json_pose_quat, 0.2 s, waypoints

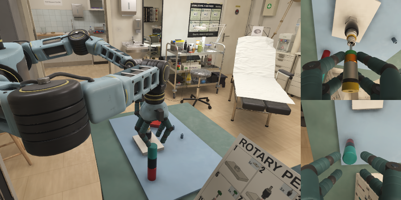R 462 -309 1043, 1 0 -100, 100 -7 1, 33, tips 19 -24 131, 19 24 131, -19 24 131, -19 -24 131. L 533 -146 1016, 11 -46 -88, 97 26 -1, 16, tips 19 16 130, 19 -16 131, -19 -6 129, -19 6 130. Base. Camera 221 -753 1407, 41 81 -41, 89 -45 2
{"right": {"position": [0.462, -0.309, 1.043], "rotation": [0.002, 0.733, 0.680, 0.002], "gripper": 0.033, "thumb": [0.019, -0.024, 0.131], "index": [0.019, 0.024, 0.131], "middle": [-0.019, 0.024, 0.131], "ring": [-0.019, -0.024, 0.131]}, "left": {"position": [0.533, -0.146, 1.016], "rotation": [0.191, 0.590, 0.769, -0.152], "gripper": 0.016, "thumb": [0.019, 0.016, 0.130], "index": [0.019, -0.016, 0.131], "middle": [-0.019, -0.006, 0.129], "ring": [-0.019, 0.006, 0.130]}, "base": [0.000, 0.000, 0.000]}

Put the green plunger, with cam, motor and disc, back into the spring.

{"right": {"position": [0.461, -0.309, 1.043], "gripper": 0.032}, "left": {"position": [0.533, -0.145, 1.014], "gripper": 0.001, "thumb": [0.019, 0.008, 0.127], "index": [0.019, -0.004, 0.126], "middle": [-0.019, 0.004, 0.125], "ring": [-0.019, -0.004, 0.125]}}
